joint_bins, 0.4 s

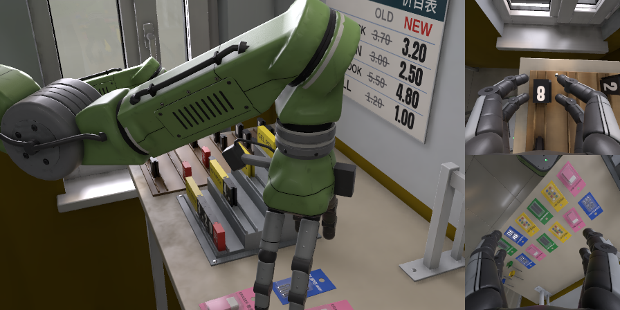R joints 49 -23 85 55 107 163 24, 337 -491 1051, 0 0 -100, 83 56 0, 126, tips 18 -74 147, 18 74 147, -18 74 147, -18 -74 147. L joints -15 -9 24 86 105 124 -46, 455 230 878, 12 51 -85, 98 -22 0, 45, tips 19 31 147, 18 -30 146, -18 -31 147, -18 31 147. Torso joints 808. Base. Camera 30 -833 1429, 48 75 -46, 84 -55 -2

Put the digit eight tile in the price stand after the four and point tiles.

128 128 128 128 128 128 128 255 128 128 128 128 128 128 128 128 128 128 128 128 96 140 116 99 75 133 158 91 128 128 128 128 128 128 128 128 128 128 128 128 128 128 128 128
